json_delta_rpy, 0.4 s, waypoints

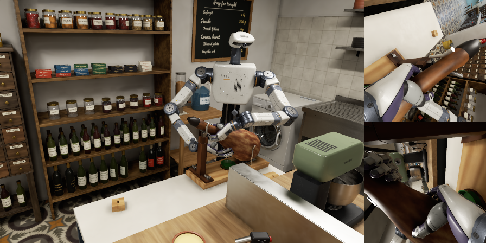R 483 13 193, -16 80 57, 77 46 -43, 96, tips 15 -11 123, 21 96 127, 4 106 125, -13 107 122, -25 95 106. L 555 -98 292, -41 -90 -13, -68 21 71, 31, tips 18 -23 124, 21 -69 125, 4 -70 125, -12 -67 121, -27 -70 109. Base. Camera 1926 56 841, -92 -20 -34, -23 97 3

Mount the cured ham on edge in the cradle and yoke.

{"right": {"position": {"x": -10.8, "y": -36.3, "z": -26.6}, "rotation": {"roll": -0.5, "pitch": 0.4, "yaw": 0.0}, "grip": 0.98, "thumb": {"thumb_x": -0.4, "thumb_y": -0.5, "thumb_z": 1.0}, "index": {"index_x": -1.5, "index_y": -4.6, "index_z": 1.8}, "middle": {"middle_x": 0.0, "middle_y": 0.0, "middle_z": -0.1}, "ring": {"ring_x": -0.1, "ring_y": -0.2, "ring_z": 0.1}, "little": {"little_x": -0.5, "little_y": 3.6, "little_z": -1.1}}, "left": {"position": {"x": -2.0, "y": 3.3, "z": 1.5}, "rotation": {"roll": -0.3, "pitch": 0.4, "yaw": 0.1}, "grip": 0.34, "thumb": {"thumb_x": -3.0, "thumb_y": 0.1, "thumb_z": 0.0}, "index": {"index_x": 0.0, "index_y": -2.0, "index_z": 0.0}, "middle": {"middle_x": 0.0, "middle_y": -1.5, "middle_z": 0.0}, "ring": {"ring_x": 0.0, "ring_y": 0.1, "ring_z": 0.0}, "little": {"little_x": -0.5, "little_y": 0.5, "little_z": 0.0}}}
